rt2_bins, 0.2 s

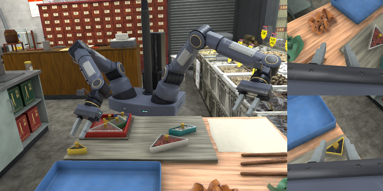R 683 -4 101, 76 -7 -64, -9 -100 0, 40. L 485 590 199, 73 -35 -59, -44 -90 0, 40. Camera 1281 583 538, -85 -40 -34, -41 91 -5

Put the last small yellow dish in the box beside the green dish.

0 129 128 126 128 128 128 161 128 128 128 128 128 128 161
